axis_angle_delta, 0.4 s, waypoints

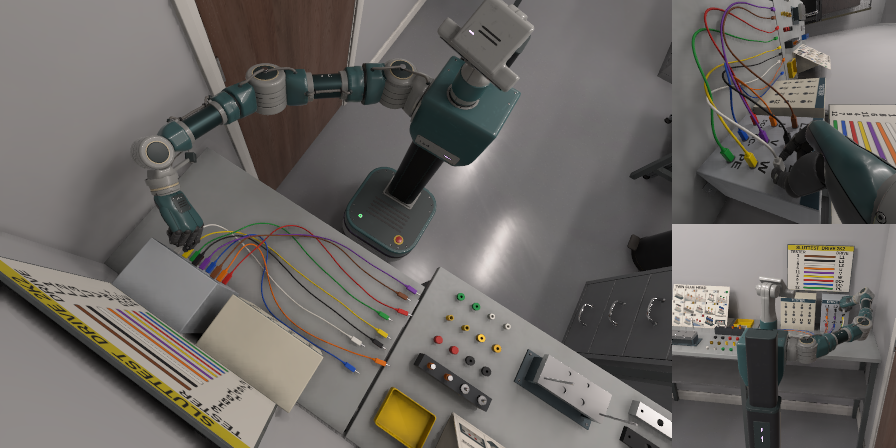R 714 -375 177, 68 2 -73, -2 100 0, 5, tips 18 34 124, 16 62 125, 6 45 62, -10 43 56, -22 42 51. Base. Camera 704 -1 1003, -28 -11 -95, -55 84 6

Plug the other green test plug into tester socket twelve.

position: -2.5 0.7 2.3; gripper: 0.8; thumb: -0.2 -0.3 0.0; index: -0.1 0.1 0.1; middle: 0.0 -0.1 0.8; ring: 0.0 -0.2 0.8; little: 0.1 -0.2 0.6
base: 0.0 0.0 0.0
